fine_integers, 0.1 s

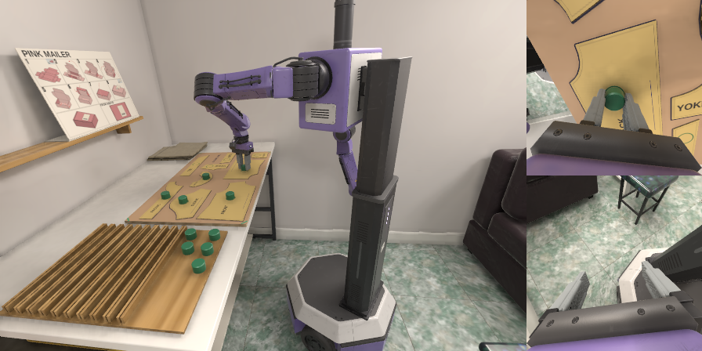R -78 -293 466, -65 14 -75, -1 98 19, 94. L 461 116 835, 0 0 -100, 100 9 0, 33. Base. Camera -329 927 1286, 58 -70 -41, -79 -62 -7
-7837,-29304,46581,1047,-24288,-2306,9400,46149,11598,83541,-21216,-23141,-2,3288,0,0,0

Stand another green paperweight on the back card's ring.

-7852,-29294,46587,1047,-24290,-2305,9400,46199,11454,83231,-21212,-23145,-16,0,-5,3,3
